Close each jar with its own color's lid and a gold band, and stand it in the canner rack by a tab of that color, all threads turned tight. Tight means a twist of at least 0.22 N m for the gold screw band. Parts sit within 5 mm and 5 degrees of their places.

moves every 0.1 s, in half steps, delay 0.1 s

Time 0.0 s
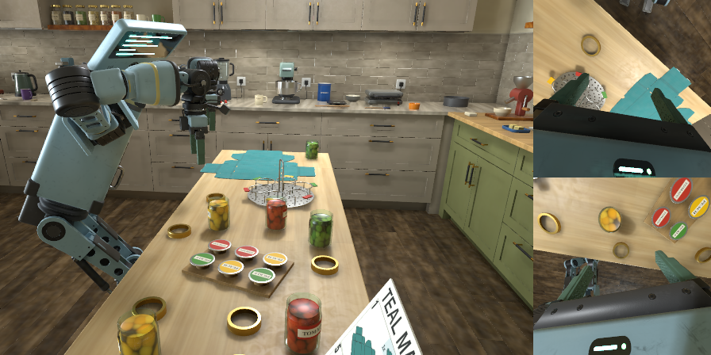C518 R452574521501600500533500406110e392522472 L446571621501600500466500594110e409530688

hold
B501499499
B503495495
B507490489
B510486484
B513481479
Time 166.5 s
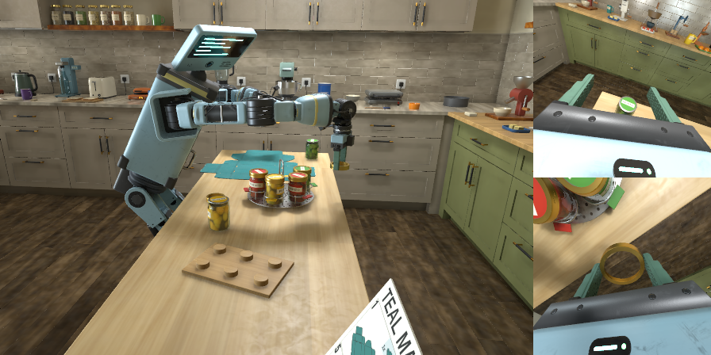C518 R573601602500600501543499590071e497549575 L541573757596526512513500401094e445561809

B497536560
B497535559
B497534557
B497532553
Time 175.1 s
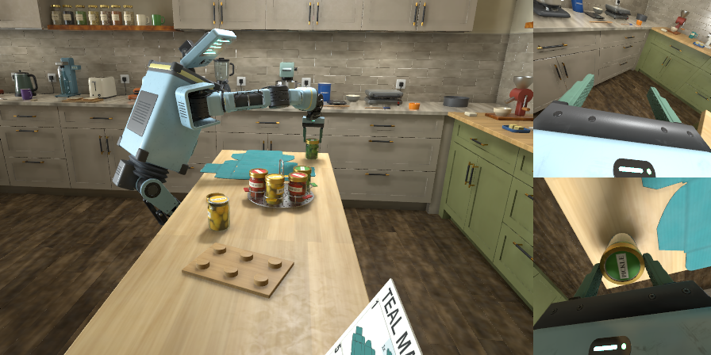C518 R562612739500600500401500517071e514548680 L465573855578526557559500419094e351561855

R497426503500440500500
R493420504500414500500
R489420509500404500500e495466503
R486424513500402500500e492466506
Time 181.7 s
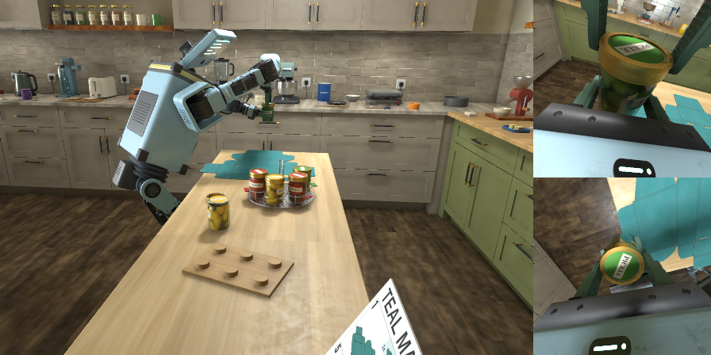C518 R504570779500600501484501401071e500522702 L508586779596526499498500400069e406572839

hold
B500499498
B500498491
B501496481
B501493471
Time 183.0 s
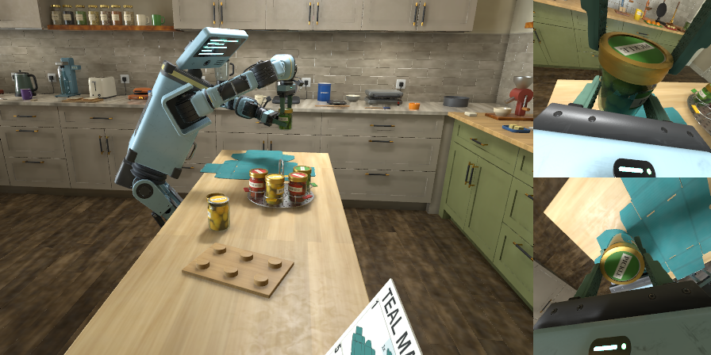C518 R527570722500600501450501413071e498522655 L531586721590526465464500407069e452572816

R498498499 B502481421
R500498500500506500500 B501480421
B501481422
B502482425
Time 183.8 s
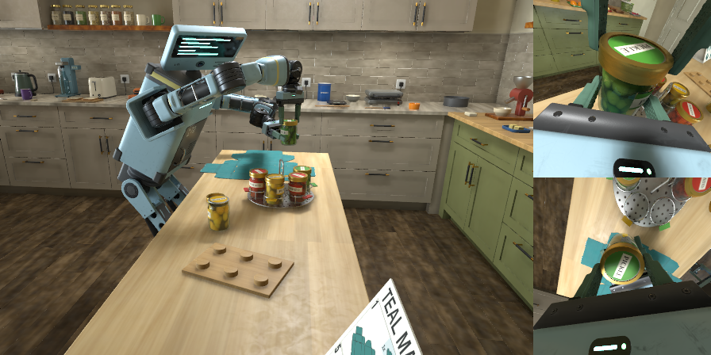C518 R525570643501600500417501445071e468522595 L528586640565526429426500432069e500572759

B501490456
B501492464
B501494473
B501496483
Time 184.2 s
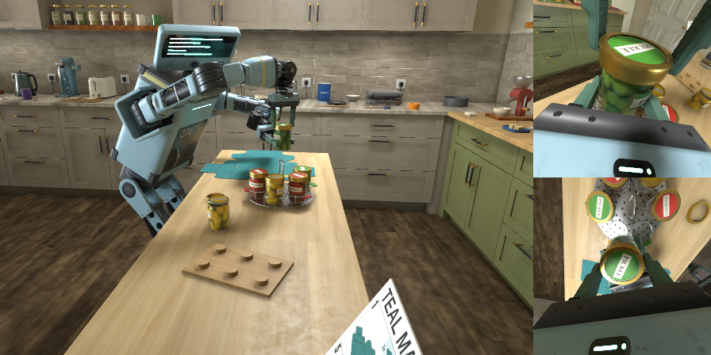C518 R518570624501600500410501456071e454522581 L521586620556526422419500442069e509572738

hold
hold
hold
hold
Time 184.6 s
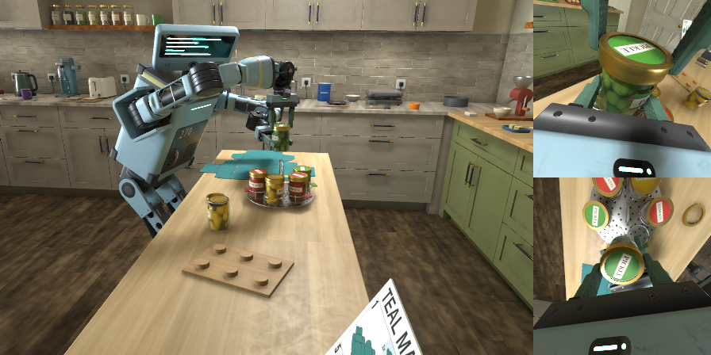C518 R516570619501600500409501458071e451522578 L519586616554526420417500444069e510572734

hold
R500498500500502500500 L500500500500500500513
hold
hold
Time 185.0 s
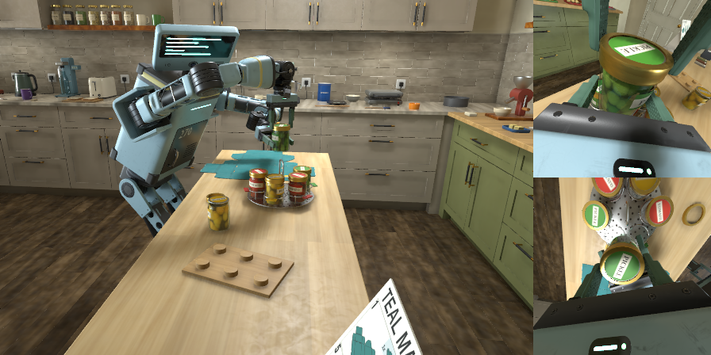C518 R516570619501600500409501459071e451522578 L519586616554526420417500445082e510572734

hold
L496500501500500500512
R498496499500498500500 L484500520
R498496499500496500500 L472500546
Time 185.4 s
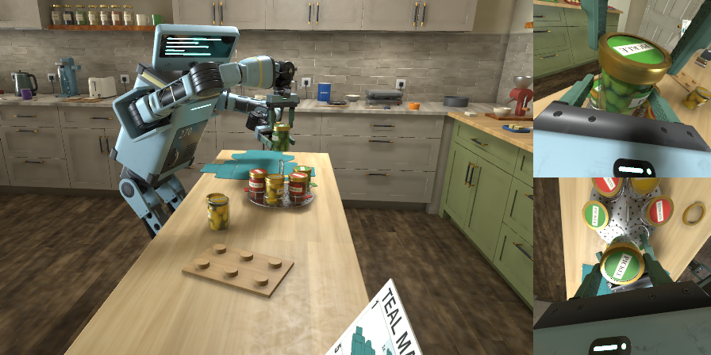C518 R516570619501600500409501459071e451522578 L518586616554526420417500444094e510572734

R494488500500480500500 L460498563
R487480500500460500500 L460498572500498500500
R482482499500436500500 L487494580500494500500
R478490498500418500500e492504483 L523490586500490500500
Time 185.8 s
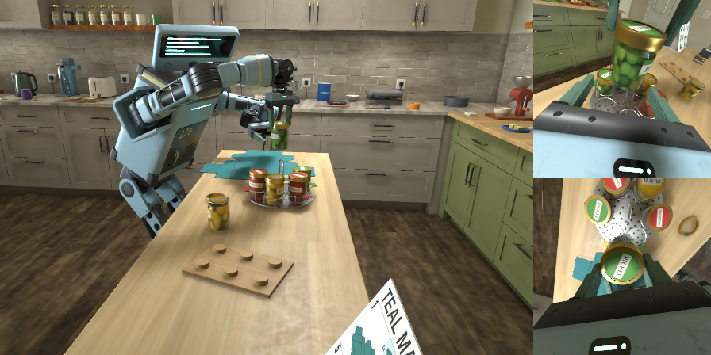C518 R514567619501600500420501440071e451522577 L511585631555526420418500443094e509573744

R478498498500410500500e491506481 L554484593500480500500
R479500500500406500500e493510481 L570482596500472500500
R480508498500406500500e497516482 L575482597500468500500
R484518497499408502500e498518485 L578480596500468500500
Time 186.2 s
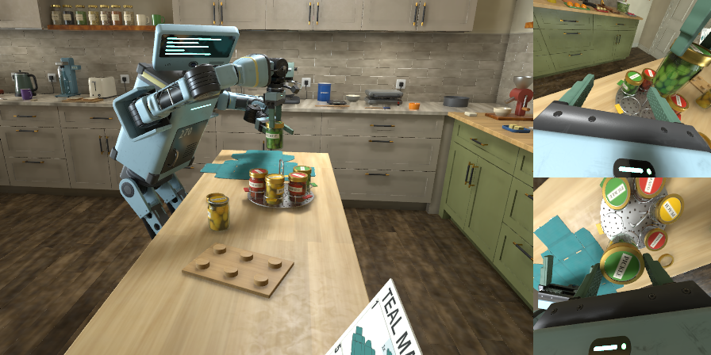C518 R510567619501600500477501403071e449524573 L523582651567526430428500431094e506570762

R486532498499424502500 L579480599500468500500
R490542499500446500500 L577480598500468500500
R494542500500470500500 L575482597500468500500
R496528501 L575480597500468500500
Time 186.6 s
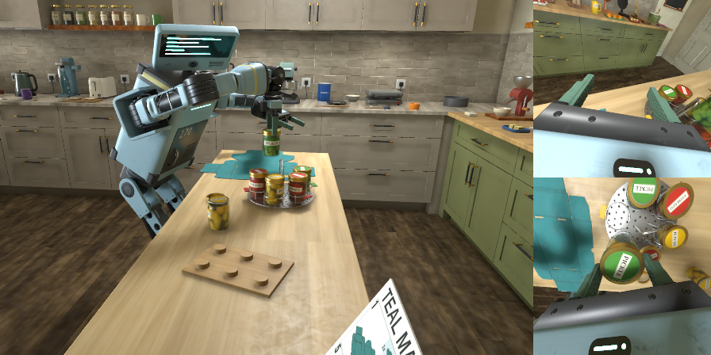C518 R507576618501600500527500404071e449530569 L540577673582526449447500415094e499566777

R498512501500498500500 L570482589500472500500
L560484578500474500500e480480532
L543488559500482500500e483486522
L525492535501490498500e490494514
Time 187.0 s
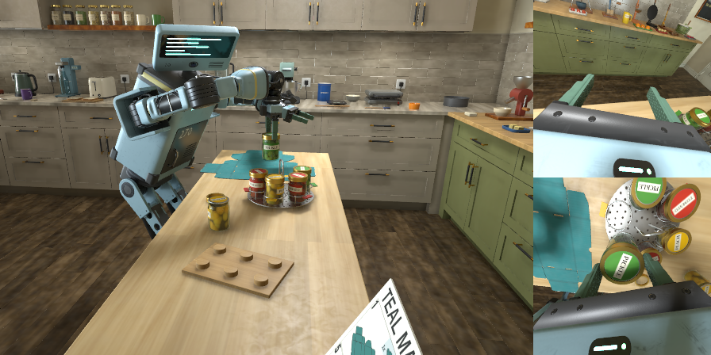C518 R507579618500600500529500404071e449532568 L554574692590526466465500406094e493562786

L512496516e496496505
L503502505502498501500e500502500
hold
hold
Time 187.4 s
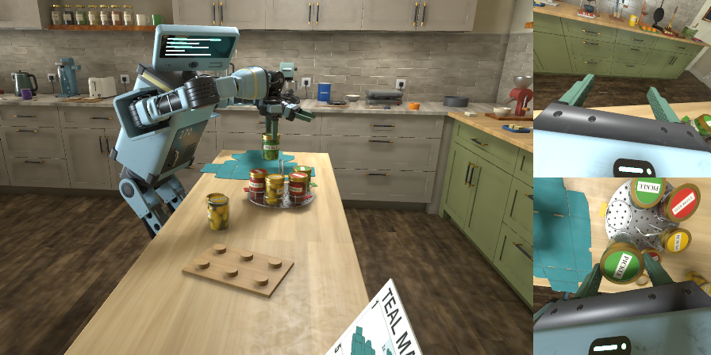C518 R507578618501600500529500404071e449532568 L556573695592526469468500405094e492561788

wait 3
R500496500
hold
hold
R488510499
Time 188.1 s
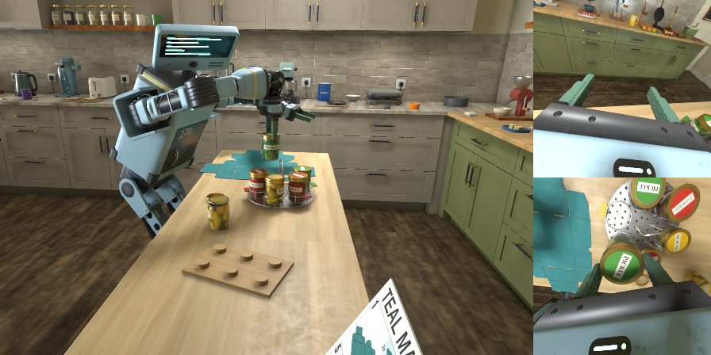C518 R507579618501600500529500404071e449532568 L556573695592526469468500405094e492561788

R477528493
R475548493
R481562494e493524481
R488572497e500530487
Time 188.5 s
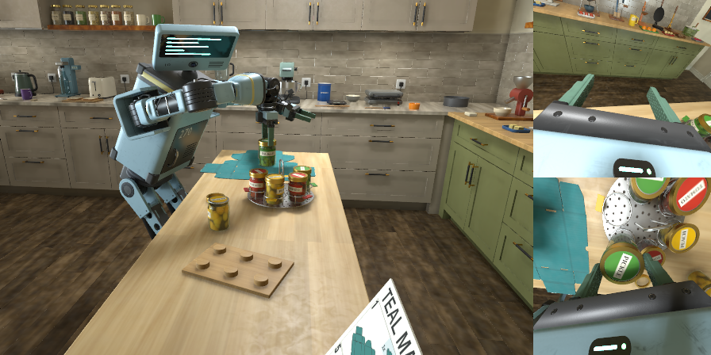C518 R503587617501600500529500404071e447535564 L556573695592526469468500405094e492561788

R496572499e502534492
R498566501e507532498
R498558501e506528500 L500500500
R500544500e504524499
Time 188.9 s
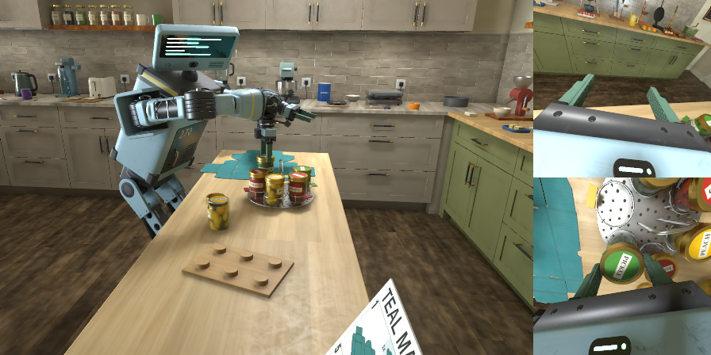C518 R502603617500600500529500404071e448542562 L556573695592526469468500405094e492562788

R500528500e504514501
R498518499e501510498
R499510502e500502500
hold
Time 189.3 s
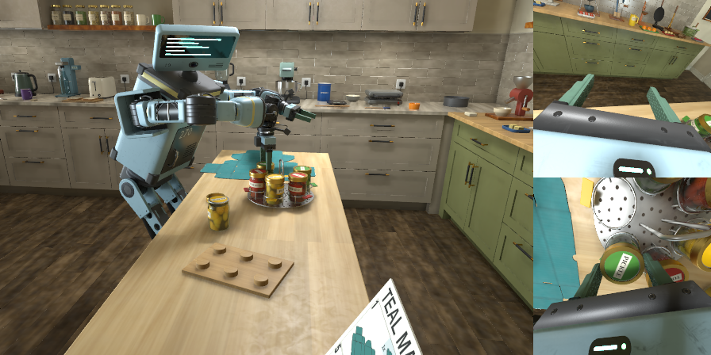C518 R502609617501600500529500404071e448546562 L556573695592526469468500405094e492562788

hold
hold
hold
R500500500500500500510
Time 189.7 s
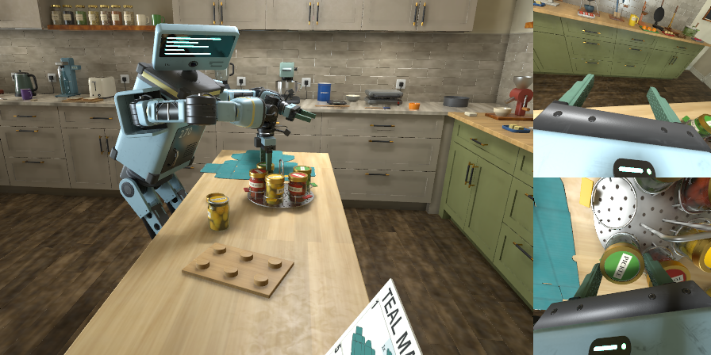C518 R502610617501600500529500404071e449546562 L556573695592526469468500405094e492561788

hold
hold
hold
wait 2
R497470497500494500506
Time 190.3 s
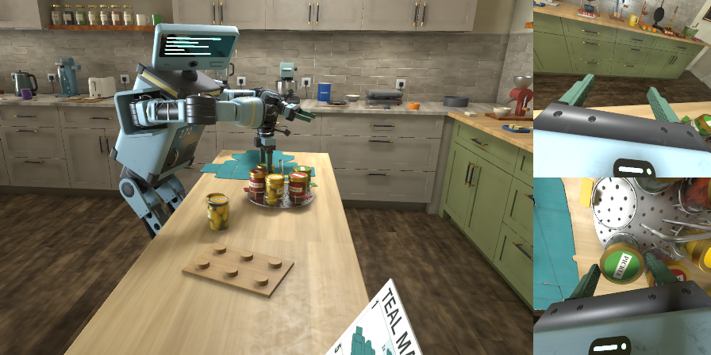C518 R502610617501600500529500404081e449546562 L556573695592526469468500405094e492561788

R490444493500486500500
R468448482500476500500
R443470467500466500500
R418486453500456500500
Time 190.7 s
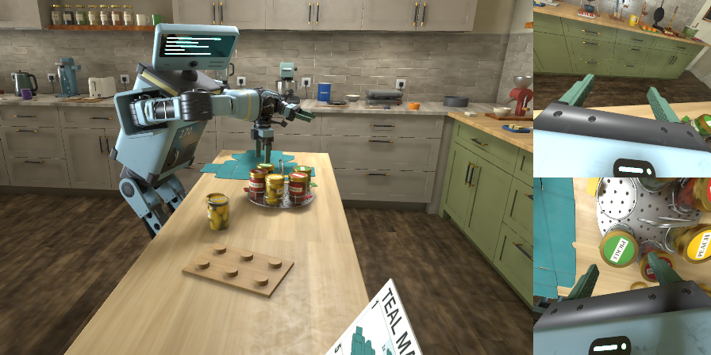C518 R497601614501600500542500409087e445542559 L556573695592526469468500405094e492561788

R399496441500448500500e414500431
R390498436502444501500e398502430
R391498439501446502500
R396500442499448502500
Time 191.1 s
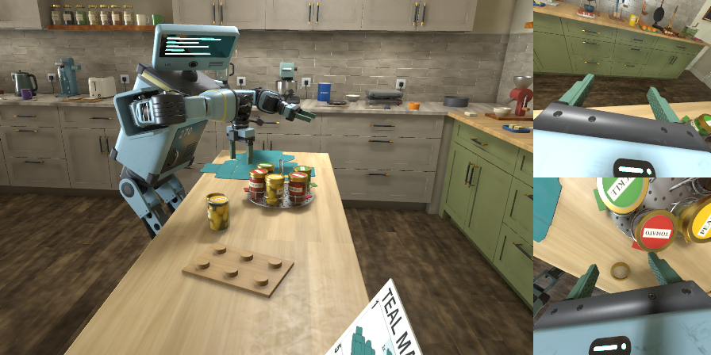C518 R478600603502600500570499429087e427542545 L556573695592526469468500405094e492561788

R407506448499452502500
R430526461500458500500
R454550474500462500500
R475576486499460502500
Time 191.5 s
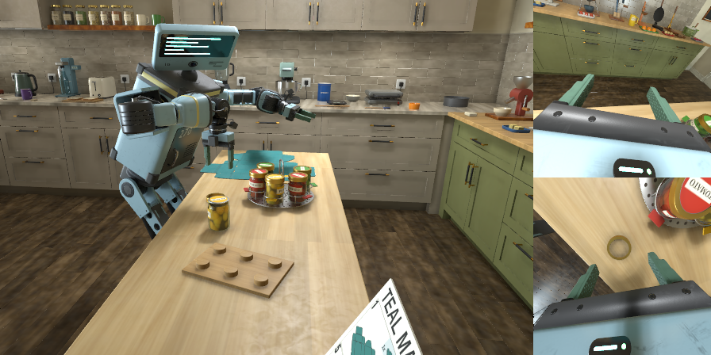C518 R457604591502600501592499462087e405547535 L556573695592526469468500405094e492561788

R488590492499460502500e496532499
R497574497500472500500
R498546499500488500500
R498522501500496500500
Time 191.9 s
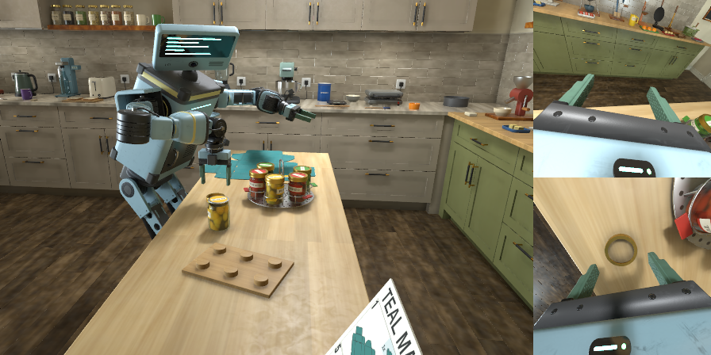C518 R455620589500600500599500485087e402554534 L556573695592526469468500405094e492561788

hold
hold
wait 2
R502518501
R501536502
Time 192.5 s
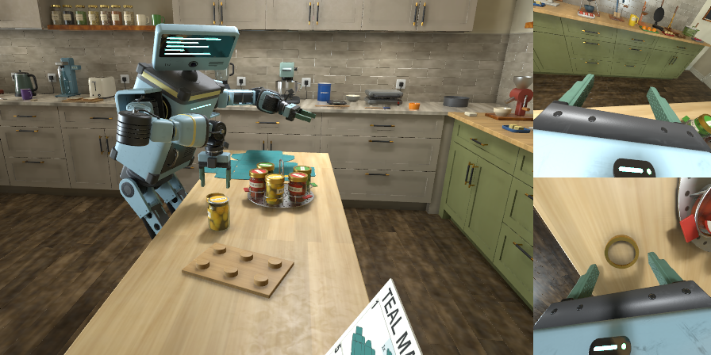C518 R455622589501600500599499486087e402555534 L556573695592526469468500405094e492561788

R499548502
R499550502
R500538500
R500524500500500500471
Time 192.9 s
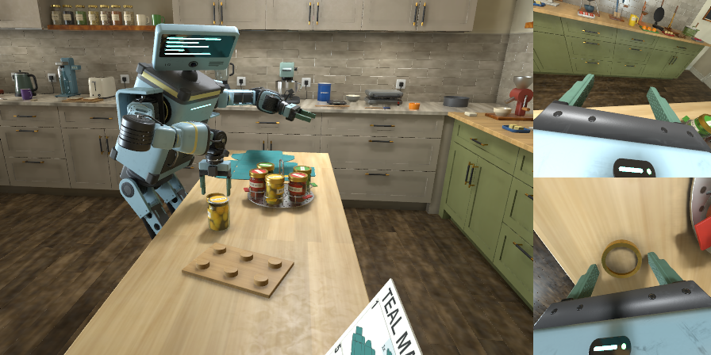C518 R455631590500600500599500486087e404559534 L556573695592526469468500405094e492561788

hold
R500502500
hold
hold
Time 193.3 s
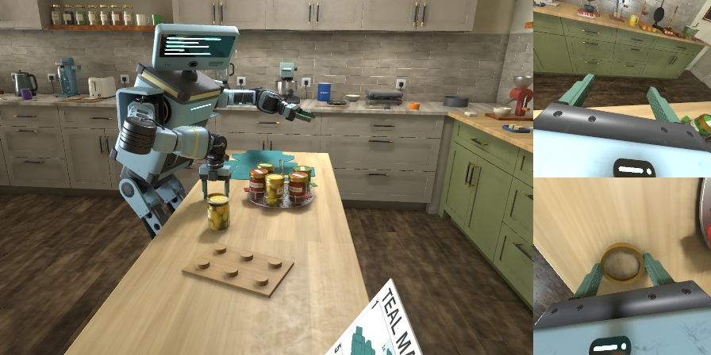C518 R455634590500600500599500486072e405561534 L556573695592526469468500405094e492561788

hold
R501474498500492500500
R501444496501484498500e488468497
R504418487501470498500
R504404472498454499500
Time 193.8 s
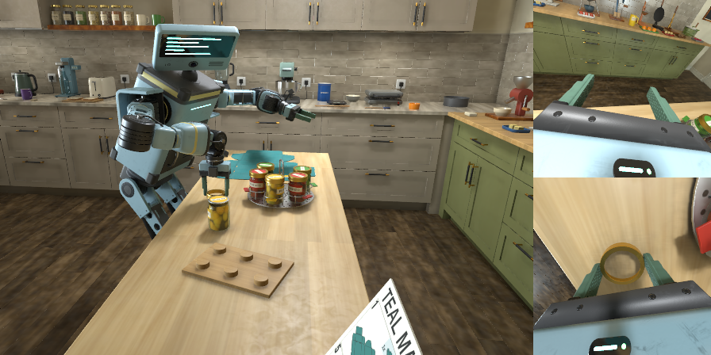C518 R455628589501600501600499492072e403558534 L556573695592526469468500405094e492561788

R508406450498448501500
R514420431499446502500
R518442411500446500500
R519462399500446500500
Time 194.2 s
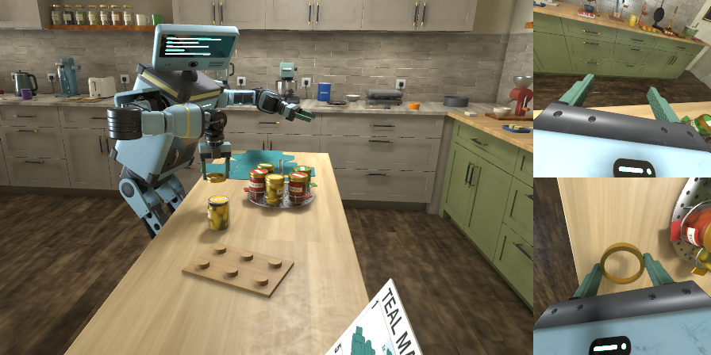C518 R457608579501600500596499529072e395551533 L556573695592526469468500405094e492561788

R519480393498446499500
R520492389498446499500
R520500389498446499500e486498498
R520502391498448499500
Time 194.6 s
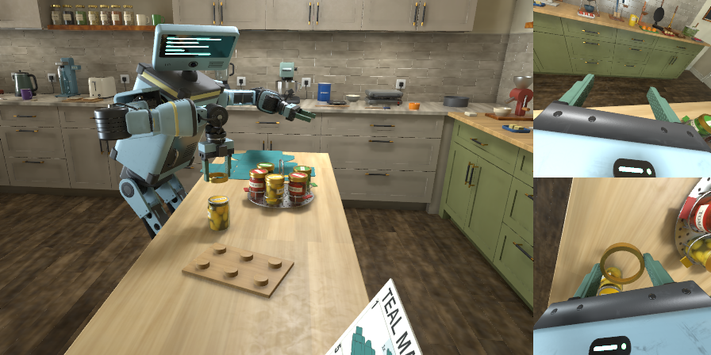C518 R460603559501600501580499561072e388552532 L556573695592526469468500405094e492561788

R519502401498452499500
R515506415498458499500
R511508443498472499500
R507508469498486499500
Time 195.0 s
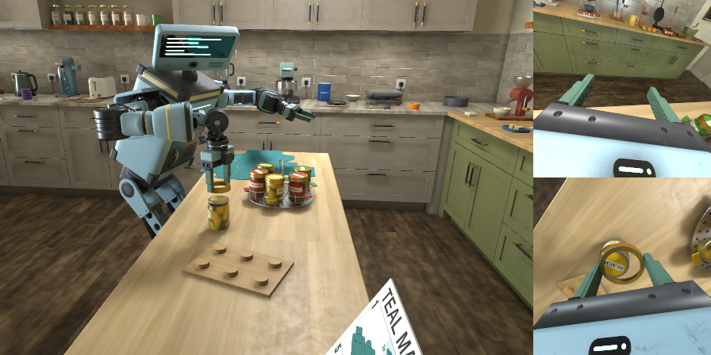C518 R465603535500600501549499587072e388552532 L556573695592526469468500405094e492562788

R503506488
hold
hold
hold
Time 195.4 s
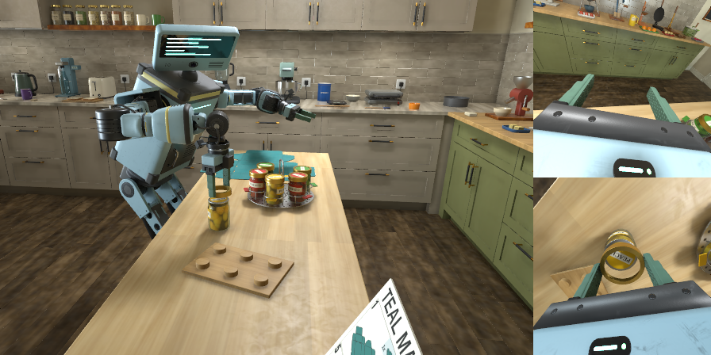C518 R465604530501600500543500590072e388552532 L556573695592526469468500405094e492562788

hold
R496508501
R491516502
R492520500
R498518499
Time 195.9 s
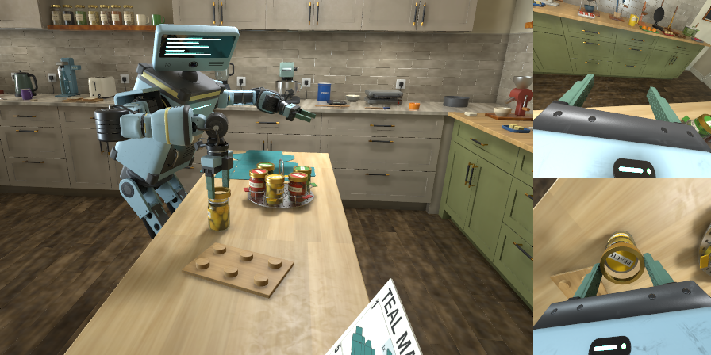C518 R464606531501600500543500590072e387553532 L556573695592526469468500405094e492562788

R500516500
R500514500
hold
hold
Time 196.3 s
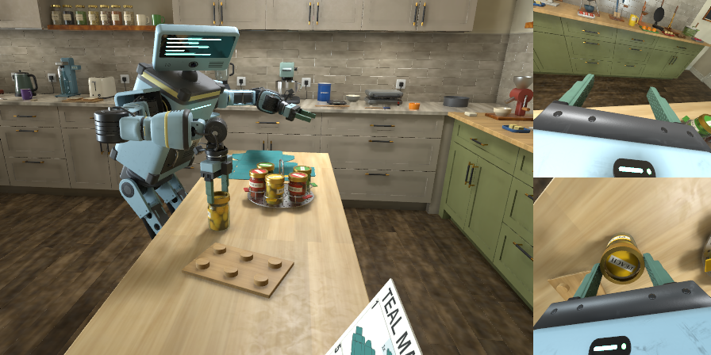C518 R464610531501600500544500590072e387554532 L556573695592526469468500405094e492562788

hold
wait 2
R500504500
R500508500500504500500
R500508500500526500500
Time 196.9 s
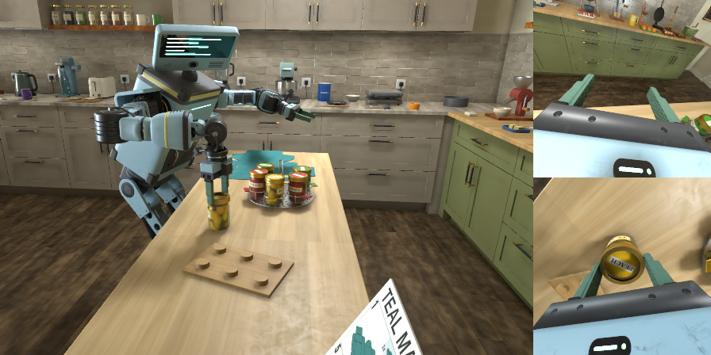C518 R464610531501600500544500590072e387554532 L556573695592526469468500405094e492562788

R502504501500552500500
R501502502502578501500e500496500
R501502502501598498500
R501502502501608498500
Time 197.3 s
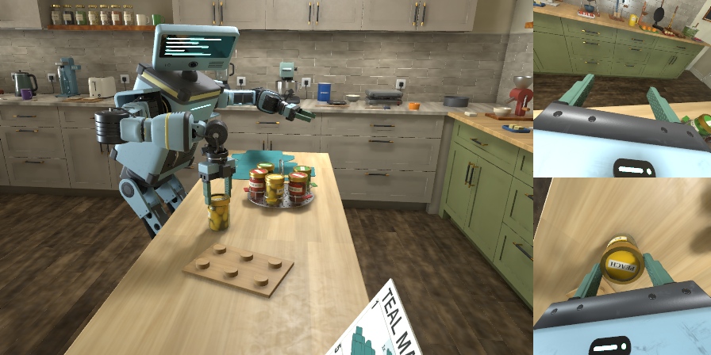C518 R464611530500600500573500568072e387554532 L556573695592526469468500405094e492561788

R500502500502610499500e498498499
R500502500502610501500
R500502500500610500500
R500502500500610500500
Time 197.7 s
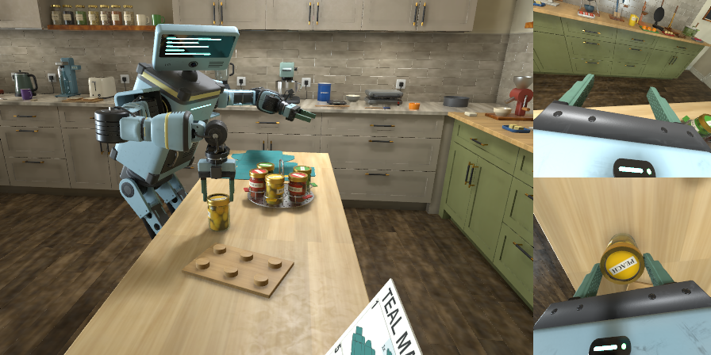C518 R464611531501600500600499492072e387553532 L556573695592526469468500405094e492561788

R500502500500610500500e498494499
R502502501502610501500
R502502501502610501500
R500502500500610500500
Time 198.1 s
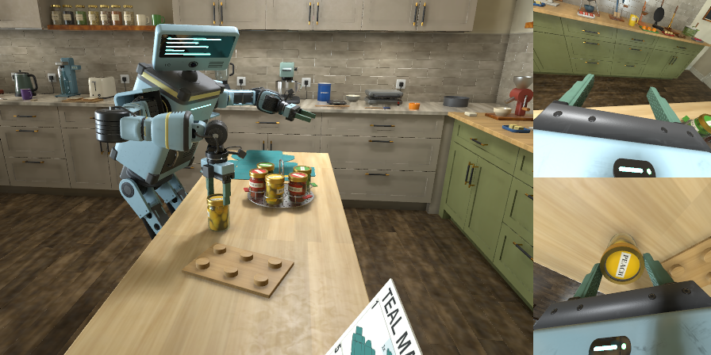C518 R464611530501600500561500421072e388553532 L556573695592526469468500405094e492562788

R501502498500612500500
R501502496500612500500e498494499
R501502498500610500500
R501502498500608500500
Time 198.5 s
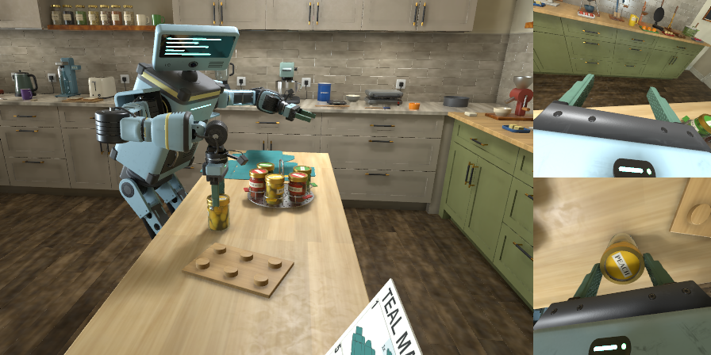C518 R465612531501600501482501402072e388553532 L556573695592526469468500405094e492562788

R499502498499610502500
R498502499500612500500
R498502499500610500500e498496499
R498502499502610501500
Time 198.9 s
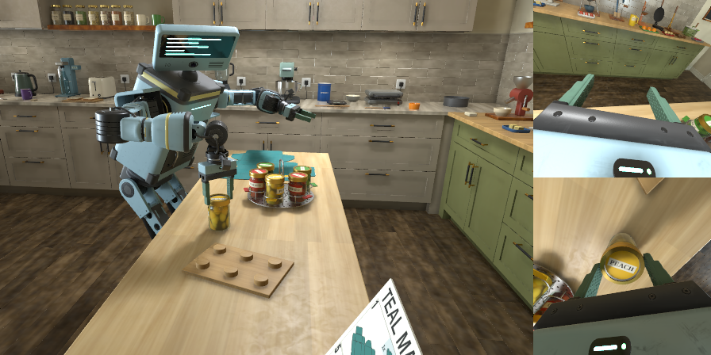C518 R465612530501600500415501447072e387554532 L556573695592526469468500405094e492562788

R500502500502610501500
R500502500502610501500
R498502499500610500500
R498502501500610500500e498494499
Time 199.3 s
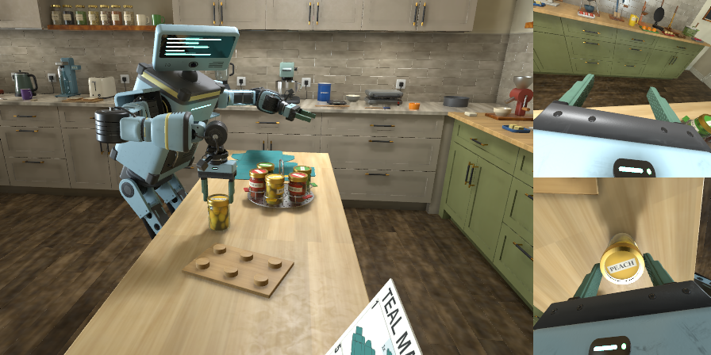C518 R464612530501600500404501527072e387554532 L556573695592526469468500405094e492562788

R498502501502606501500
R499502502502580501500
R499496502502548501500
R501472502502510501500
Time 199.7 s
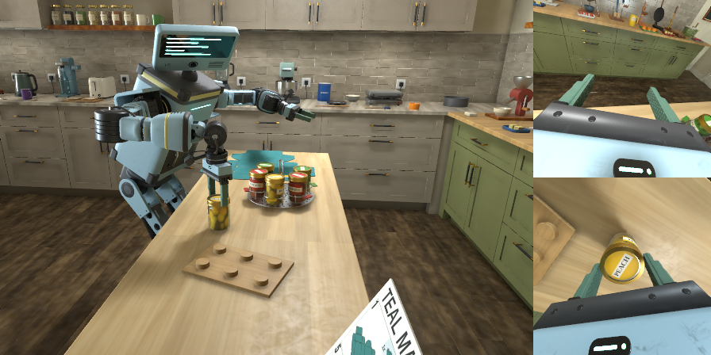C518 R464612530501600500443501582072e387553532 L556573695592526469468500405094e492562788

R503442503500476500500
R508416509498440499500
R511404518500416500500
R517402528501404498500e521464506
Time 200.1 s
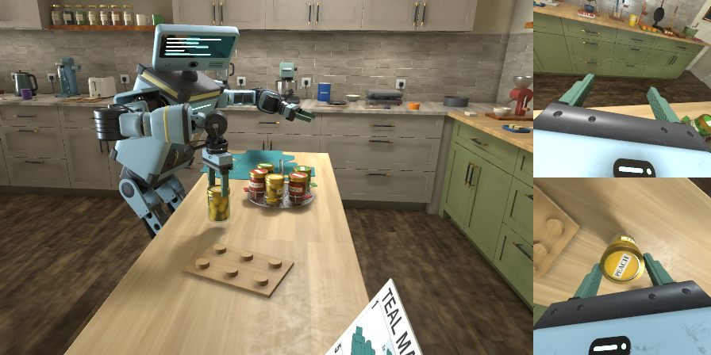C518 R465602531500600500436500577072e388551532 L556573695592526469468500405094e492562788

R522410538500402500500
R531420551498402499500
R536432561500404500500
R542444569500402500500
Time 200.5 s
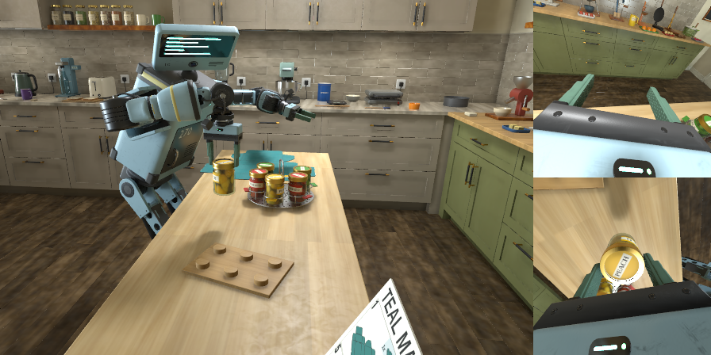C518 R468584538500600500403500522072e395544533 L556573695592526469468500405094e492561788

R545456574500402500500e558470517
R545468580500402500500
R547474583501404498500 L497500497
R548482583500404500500 L480504475498506499500
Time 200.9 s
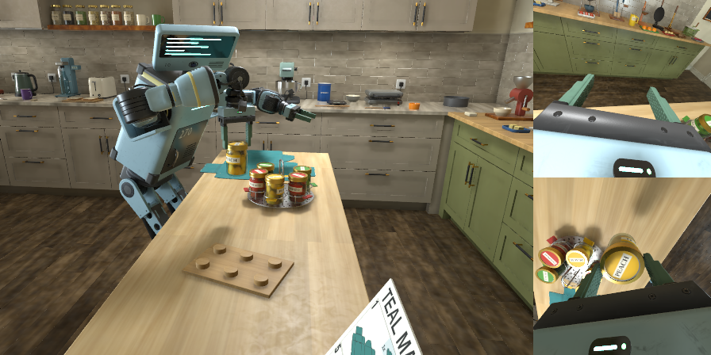C518 R479572556500600500418500442072e407538537 L556573695592526469468500405094e492562788

R550488584500402500500e568484531 L461510449498514499500
R550494586500402500500e565484534 L443516425500522500500
R548496585501402498500 L429518408500530500500
R548498585500402500500 L423520400500532500500
